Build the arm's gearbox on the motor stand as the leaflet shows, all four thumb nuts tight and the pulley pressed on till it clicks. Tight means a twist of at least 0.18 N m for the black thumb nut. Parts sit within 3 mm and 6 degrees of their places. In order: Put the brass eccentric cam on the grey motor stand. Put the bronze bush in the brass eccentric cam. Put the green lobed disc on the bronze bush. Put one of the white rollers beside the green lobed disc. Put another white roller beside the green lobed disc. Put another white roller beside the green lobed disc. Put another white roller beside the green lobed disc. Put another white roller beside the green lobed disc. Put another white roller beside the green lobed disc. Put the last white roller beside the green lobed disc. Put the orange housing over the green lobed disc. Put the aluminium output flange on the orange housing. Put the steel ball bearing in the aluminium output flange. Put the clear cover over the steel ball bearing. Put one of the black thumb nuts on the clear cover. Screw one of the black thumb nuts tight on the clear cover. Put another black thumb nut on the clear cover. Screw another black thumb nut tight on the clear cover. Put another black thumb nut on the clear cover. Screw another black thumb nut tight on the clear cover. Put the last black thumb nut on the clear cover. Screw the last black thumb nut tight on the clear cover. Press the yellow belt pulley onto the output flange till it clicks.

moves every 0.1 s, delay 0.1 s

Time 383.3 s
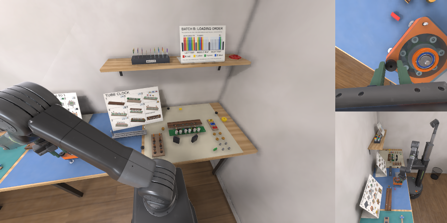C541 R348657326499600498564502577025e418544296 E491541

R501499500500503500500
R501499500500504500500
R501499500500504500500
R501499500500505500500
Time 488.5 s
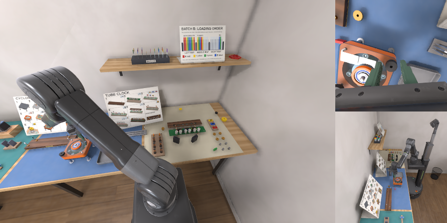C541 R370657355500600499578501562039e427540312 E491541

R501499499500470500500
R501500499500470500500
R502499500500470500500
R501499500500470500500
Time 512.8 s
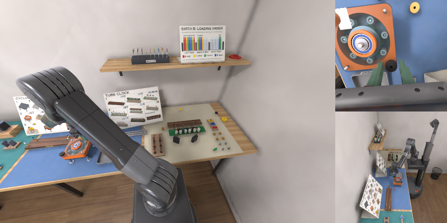C541 R370657355501600500487500599027e427540311 E491541

R502499500500500500493
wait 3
R501500500500500500493
R501500500500500500504
hold
hold
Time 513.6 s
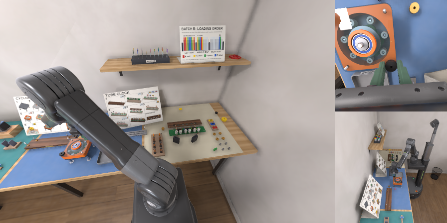C541 R370657355501600500487501599025e427540311 E491541

R501499499
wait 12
R501499499500508500500
R501499499500524500500
R501499499500536500500
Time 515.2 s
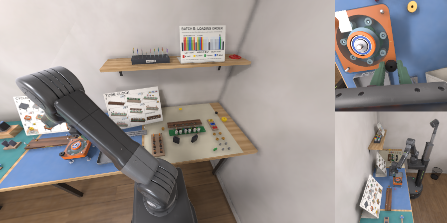C541 R370657355501600499503500600025e427540311 E491541

R502499499500540500500
R502499499501540500504
R501499500501540500500
R501499500500533500500
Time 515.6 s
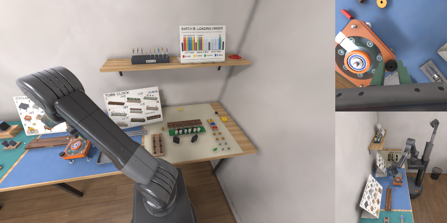C541 R370657355501600500560500580026e427540311 E491541

R501499500500523500500
R501499500500516500500
R501500500500513500500
R501500500500513500500
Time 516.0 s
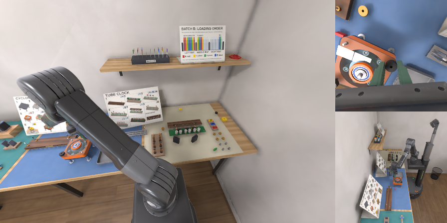C541 R370657356501600499580500560025e427540311 E491541

R501499499501513500500
R501499499501513500500
R501499499500513500504
R501499500500513500500
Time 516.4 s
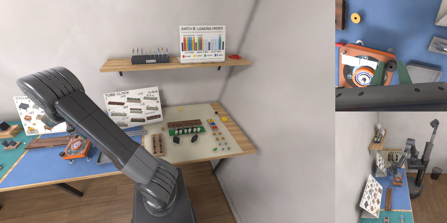C541 R370657355501600500590500544025e427540311 E491541

R501499500500513500500
R501499499500513500500
R501499499500514500500
R501499499500514500500
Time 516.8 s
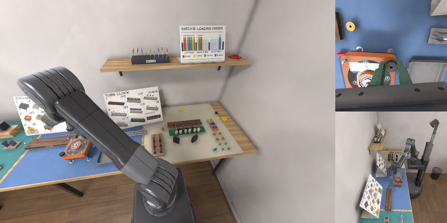C541 R370657356501600499597499525026e427540311 E491541

R501499499500513500500
R501499499500513500500
R501499499501513500500
R501499500501513500500
